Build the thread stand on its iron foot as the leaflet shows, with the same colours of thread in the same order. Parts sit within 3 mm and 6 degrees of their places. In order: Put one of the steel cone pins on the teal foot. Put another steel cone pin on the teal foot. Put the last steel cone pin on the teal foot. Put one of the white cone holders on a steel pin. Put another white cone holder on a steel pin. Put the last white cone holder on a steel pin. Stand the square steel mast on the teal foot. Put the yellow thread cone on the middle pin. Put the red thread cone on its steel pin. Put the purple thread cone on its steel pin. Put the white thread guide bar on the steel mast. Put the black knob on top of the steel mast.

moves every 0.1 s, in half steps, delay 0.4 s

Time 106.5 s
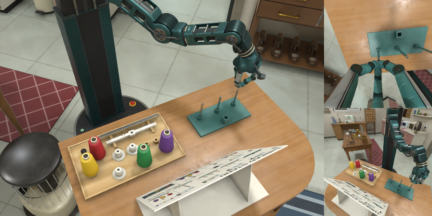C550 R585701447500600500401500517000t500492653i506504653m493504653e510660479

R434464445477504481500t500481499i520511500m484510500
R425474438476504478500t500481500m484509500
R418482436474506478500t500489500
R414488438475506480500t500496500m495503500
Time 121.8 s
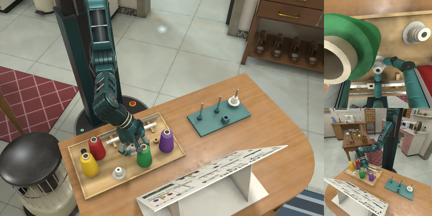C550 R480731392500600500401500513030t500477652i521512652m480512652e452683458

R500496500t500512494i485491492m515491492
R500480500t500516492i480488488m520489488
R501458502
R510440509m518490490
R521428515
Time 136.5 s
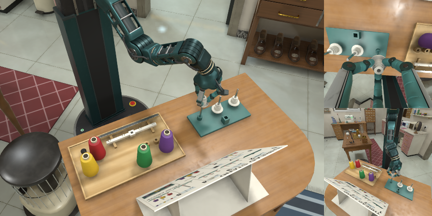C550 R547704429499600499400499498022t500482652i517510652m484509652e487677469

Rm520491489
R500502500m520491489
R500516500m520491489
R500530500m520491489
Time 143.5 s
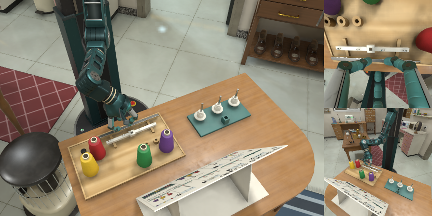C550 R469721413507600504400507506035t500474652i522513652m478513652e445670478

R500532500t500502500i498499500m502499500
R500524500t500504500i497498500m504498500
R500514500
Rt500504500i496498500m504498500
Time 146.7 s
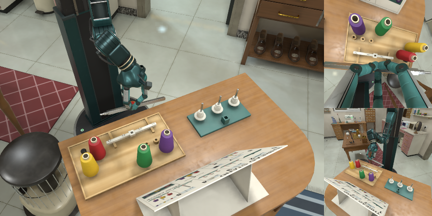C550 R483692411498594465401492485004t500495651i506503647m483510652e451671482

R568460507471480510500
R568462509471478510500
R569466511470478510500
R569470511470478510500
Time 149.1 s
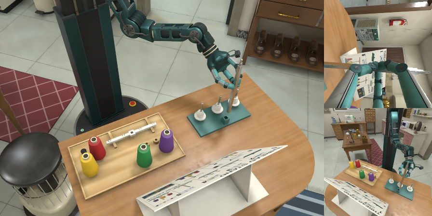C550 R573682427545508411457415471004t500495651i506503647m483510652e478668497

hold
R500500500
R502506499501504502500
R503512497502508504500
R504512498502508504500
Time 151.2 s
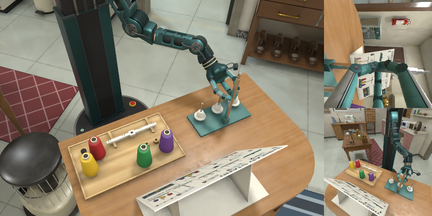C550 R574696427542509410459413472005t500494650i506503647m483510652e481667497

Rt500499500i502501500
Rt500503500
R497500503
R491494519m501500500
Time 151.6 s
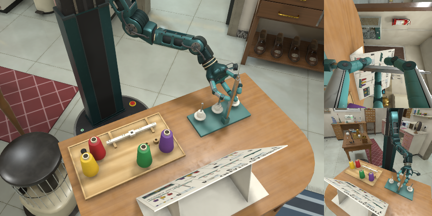C550 R574696427542509410459413472040t500471652i524514653m476514652e481667497

R480486536t500497500i502501500m497501500
R464480545t500491500i507504500m493504499
R448478543t500486500i512507500m488507500
R430478529504504498500t500484500i515508500m485508500
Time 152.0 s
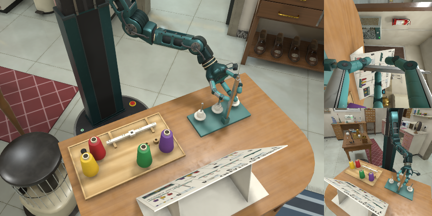C550 R573696427542509410459413472040t500472652i525514652m476514653e481667497

R411478510507508497500
R401480491511514495500
R398484477515516494500
R398488468517518493500
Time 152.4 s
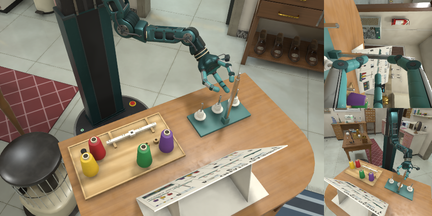C550 R564692437542510410459413471059t500462653i532519652m468519652e471672502

R400490461519520492500
R403492458518522491500
R404492455520522490500
R404492451522522491500
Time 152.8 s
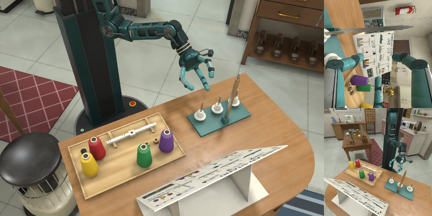C550 R542688434534518408453418467077t500453652i541523652m459523653e456676506

R405494448522524491500
R405496448521524489500
R407496447521524489500
R408498445521524489500
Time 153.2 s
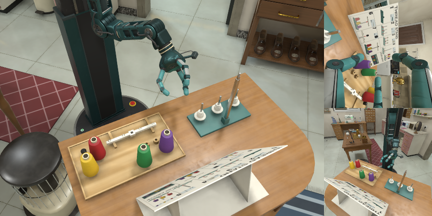C550 R520687425522531407443427463077t500453652i541524652m459524653e447677509

R408498445521524489500
R407500443521524487500
R408502440521524487500
R411506441521524487500
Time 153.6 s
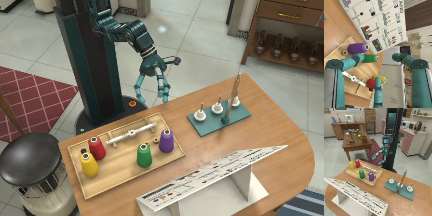C550 R499686414509545411431439462077t500453652i541524652m459524653e446677508

R411508441521522487500
R410512440519520488500
R411514437517520489500
R415522435515520489500
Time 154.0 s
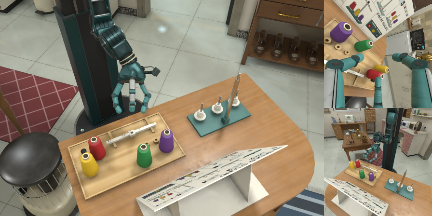C550 R478687401499559419419452466077t500453652i541524652m459524653e448676499

R420530438516518491500
R432540446512514493500
R449546454508512493500
R469546467505508496500
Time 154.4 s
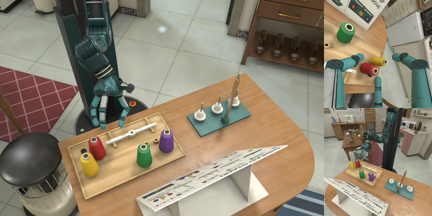C550 R459690388494570429410465474077t500453652i541524652m459524653e445673486

R485536480
R497520493
R502504499500500500500
R501500502
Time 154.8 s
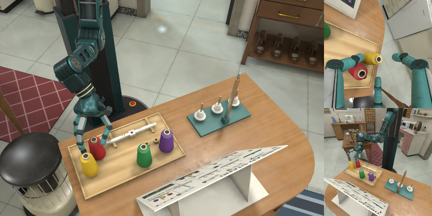C550 R445700376491576436406473480077t500453652i541524652m459524653e440669474

hold
R500502500
R500516496
R498532490t500503500i498499500m502499500
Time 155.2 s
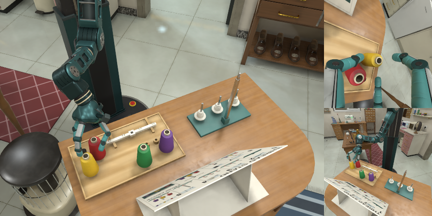C550 R444704375491577436406473481077t500453652i541524652m459524653e440668473

R498540486t500505500i496498500m504497500
R498544486t500505500
R499544487t500505500i496498500m504497500
R498538490t500505500i496498500m505497500
R500524494t500505500i496498500
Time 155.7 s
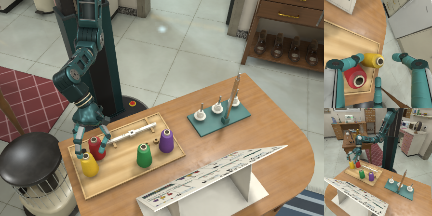C550 R444707374491577436406473481077t500454652i541523652m459523653e439667472

R498512496t500505500i496498500m505497500
R499506498t500505500i496498500m505497500
R500502500t500505500i496498500m505497500
Rt500505500i496498500m505497500
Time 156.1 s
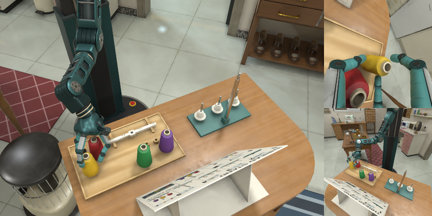C550 R444717371491577436406473481066t500460653i536521652m464521653e439666470

Rt500501500i496498500m505497500
Rt500503499i497498499m504498498
Rt500506498i493496498m508495497
R500496500t500508497i491495497m509494496
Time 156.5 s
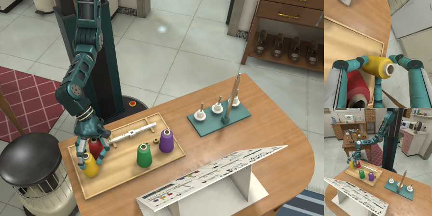C550 R443718370491576436406473481054t500466653i532519652m470517653e439666469

R500478500
R500456500i493496498
R503428501
R507410501
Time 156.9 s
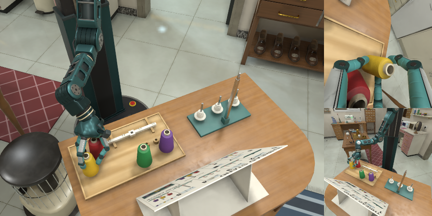C550 R443718370491577436406473481051t500467652i530518652m471517652e439666469

R522408502
R541418505
R563428511
R580438517
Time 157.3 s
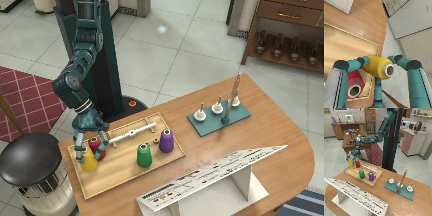C550 R444706370491576436406473481050t500467652i530517652m471517652e439666469

R590448526
R595458532
R595468537500496500500
R594474539500490500500
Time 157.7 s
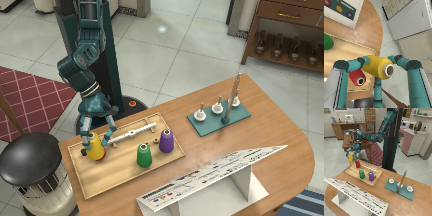C550 R455689372491576436406473481050t500467652i530517652m471517652e442665467

R593478542500484500500
R594482544502478499500
R593484548502474499500
R591486549502470499500
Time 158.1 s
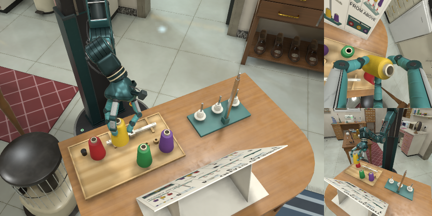C550 R475681380492576436406473479050t500467652i530517652m471517652e451665468

R590490552502468499500
R590490552500468500500m508494497
R589494554501466502500m508494497
R588496557503464501500m508494497
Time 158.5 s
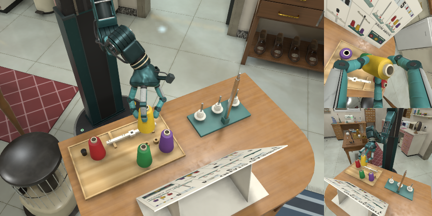C550 R496677390503577436411473463050t500467652i530517652m471516652e458665470

R587498559502464499500m508493497
R586500558502464499500m508493497
R585504560502464499500m508493497
R583506561502464499500m508493497
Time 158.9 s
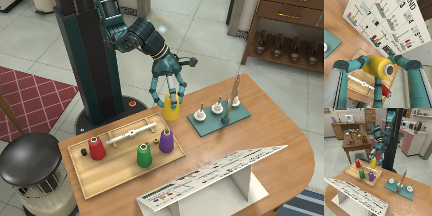C550 R517675402518578439424472442050t500467652i530517652m471517652e465664472

R584510563503466501500m508493497
R582512564503468501500m508493497
R580518562502470499500m508493497
R577526561502472499500m508493497
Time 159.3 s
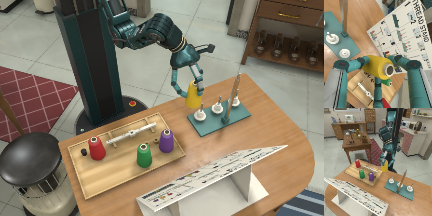C550 R536676415534578447442473423050t500467652i530517652m471516652e472663474

R566534555502476499500m508493497
R551540544500480500500m508493497
R531540528500486500500m508493497
R514534514502492499500m508493497
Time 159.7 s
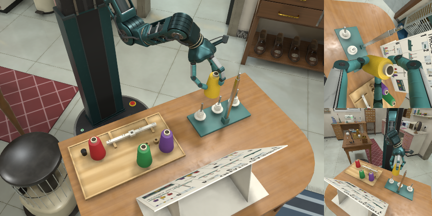C550 R555680429544579458462474411050t500467652i530517652m471516652e479661477

R502520506m508493497
R498506501499498498500m508493497
Rm508493497
R500498500500500500500m508493497
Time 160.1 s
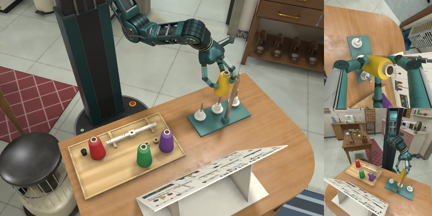C550 R565688438549579464474474407050t500467652i530517652m471516652e483661480

R500502500m508493497
R500518500m508492497
R500538500497500499500m508492497
R500554500m508492497
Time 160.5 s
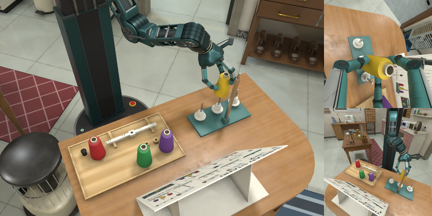C550 R565690438550579465475474407050t500467652i530517652m471516652e482661481

R500562500m508492497
R500552500i494496498m508492497
R500540500i494496498m508492497
R500526500i494496498m508492497
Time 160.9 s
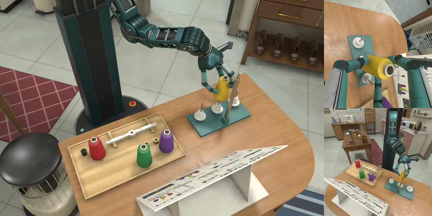C550 R565694438550579464475474407050t500467652i530517652m471516652e482662481

R498516501i494496499m508492497
R498508501i494496499m508492497
Ri494496498m508492497
Ri494495498m508492497
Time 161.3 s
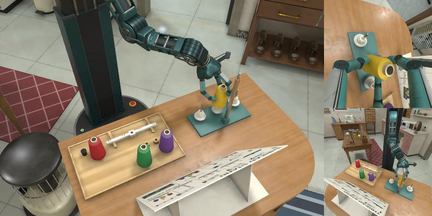C550 R565707438550579464475473407050t500467652i530517652m471516652e480663483

Ri494495498m508492497
Rm508492497
R500496500m508492497
R500492500500500500500m508492497
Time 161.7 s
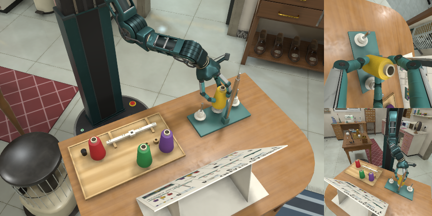C550 R565708438551578464475473407050t500468652i530517652m472516652e480663483

R502492499i494496499m508492497
Ri495496499m508492497
Ri495496499m508492497
Ri495496498m508492497
Ri495496498m508492497
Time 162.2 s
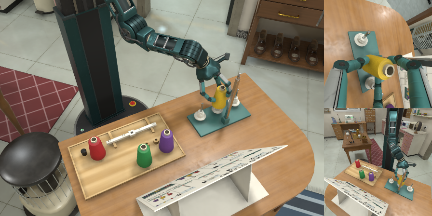C550 R565707438551579464475474407050t500468652i529517652m472516652e480664483

Ri495496498m508492496
R498500501501500502500i495496499m508492497
R498504501i495496499m508492497
R500510500i495496499m508492497
